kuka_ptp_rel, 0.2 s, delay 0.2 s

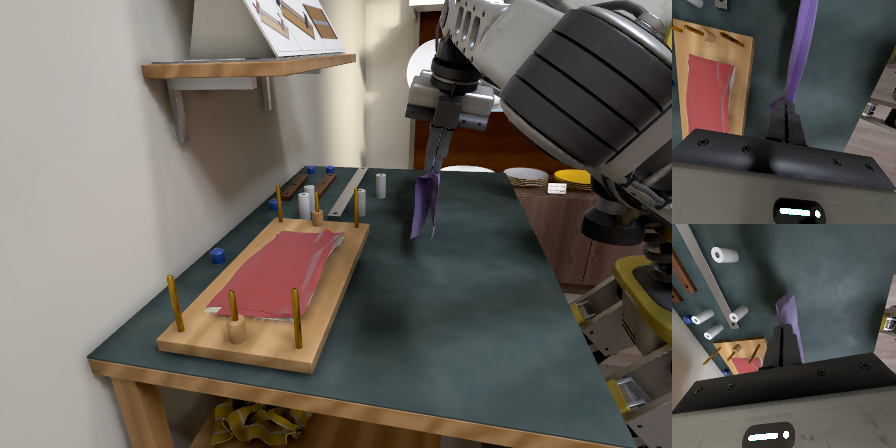R joints 117 36 -79 118 112 -102 -5, 340 -104 171, 18 0 -98, -98 -1 -18, 2. L joints 122 44 -86 120 -63 87 -11, 339 98 173, 16 -20 -97, -99 0 -17, 2. Torso joints 254. Base. Camera 335 738 342, 23 -89 -39, -97 -23 -3

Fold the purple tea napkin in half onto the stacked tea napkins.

R: PTP_REL {A1 0.56, A2 -5.11, A3 -0.37, A4 -2.62, A5 -1.95, A6 0.83, A7 2.05}
R: GRIP(0.0)
L: PTP_REL {A1 0.24, A2 4.74, A3 0.11, A4 0.84, A5 -1.28, A6 1.43, A7 -3.88}
L: GRIP(0.0)
